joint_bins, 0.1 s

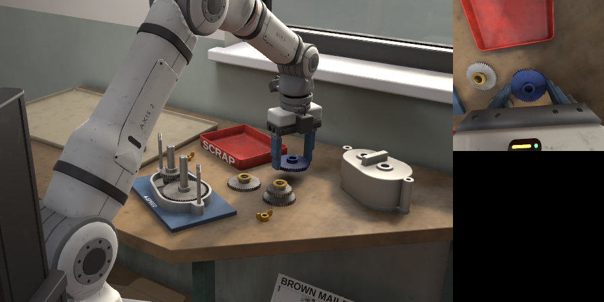R joints 27 37 85 0 58 -67, 602 -273 42, 0 0 -100, 65 -76 0, 74. Torso joints 342. Camera -571 -336 573, 90 16 -40, 18 -98 0

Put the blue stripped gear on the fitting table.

128 130 129 128 125 128 148 128
